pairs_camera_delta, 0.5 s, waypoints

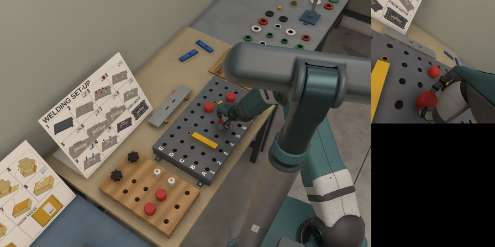R 152 -4 1429, 3 58 82, -36 -76 55, 21, tips 18 22 124, 17 70 126, 7 45 63. Base. Camera 2050, 0 -60 -80

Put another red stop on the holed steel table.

position x=+0 y=+8 z=+11 rotation rx=+0.1 ry=+0.1 rz=+0.0 grip=-16 thumb thumb_x=+2 thumb_y=+26 thumb_z=-8 index index_x=+2 index_y=-26 index_z=-9 middle middle_x=+0 middle_y=-1 middle_z=+1 | base forward=+0 left=+0 turn_left=+0.0
